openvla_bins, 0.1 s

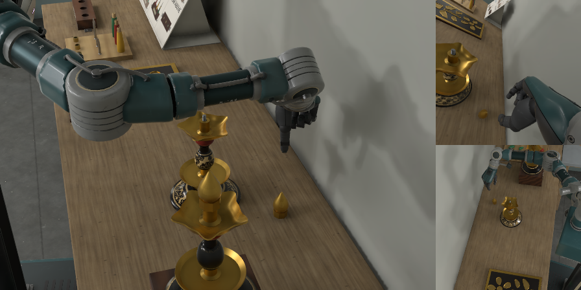R 133 -14 1214, -1 82 57, 17 -56 81, 24, tips 16 20 124, 15 74 126, 6 43 74, -10 40 66, -22 39 59. Base. Camera 888, 0 -82 -58

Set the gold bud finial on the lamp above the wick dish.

128 144 139 129 128 128 65 128 128 128 128 128 128 128 128 128 128 128 128 128 128 128 128 128 128
